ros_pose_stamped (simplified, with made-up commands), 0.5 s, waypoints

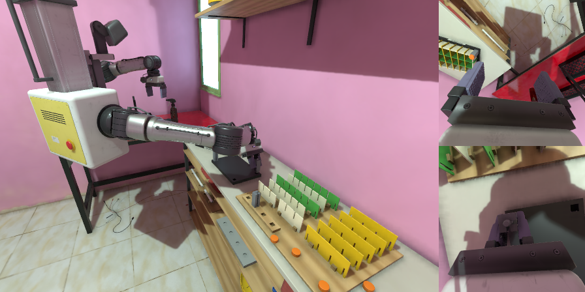R 409 -620 57, -34 -47 -82, -81 59 0, 22. L 449 12 336, 0 0 -100, 0 100 0, 94. Base. Camera -442 -883 557, 80 44 -41, 48 -88 -1
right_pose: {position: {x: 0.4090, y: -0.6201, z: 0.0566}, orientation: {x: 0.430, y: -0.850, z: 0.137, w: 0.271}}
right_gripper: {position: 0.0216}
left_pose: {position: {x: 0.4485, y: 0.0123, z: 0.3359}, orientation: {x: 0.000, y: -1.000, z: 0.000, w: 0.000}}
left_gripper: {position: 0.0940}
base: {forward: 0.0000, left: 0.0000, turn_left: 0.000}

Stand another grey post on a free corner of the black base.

right_pose: {position: {x: 0.4089, y: -0.6205, z: 0.0455}, orientation: {x: 0.431, y: -0.850, z: 0.137, w: 0.271}}
right_gripper: {position: 0.0005}
left_pose: {position: {x: 0.4486, y: 0.0122, z: 0.3361}, orientation: {x: 0.000, y: -1.000, z: 0.000, w: 0.000}}
